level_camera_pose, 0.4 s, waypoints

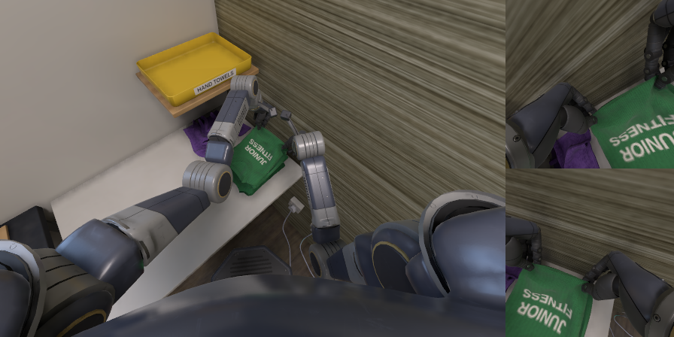R 130 568 427, -42 87 26, 72 15 68, 0, tips 16 37 125, 21 52 126, 7 53 126, -12 47 122, -28 49 109. L 36 568 530, -14 99 -7, -69 -15 -71, 0, tips 15 -36 125, 21 -51 126, 1 -51 125, -13 -47 121, -28 -49 109. Base. Head -6 60. Camera 1510, 0 87 50, 100 0 0
R533642357458587526572515568000t500500500i500500500m500500500r500500500l500500500 L509642383486599493431485429000t500500500i500500500m500500500r500500500l500500500 B500500500 E500500

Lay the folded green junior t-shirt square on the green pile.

R533646358460587529572511568000t506548470i497472486m498485492 L510646384489599496431490428000t507454472i497528485m504512493r500499500
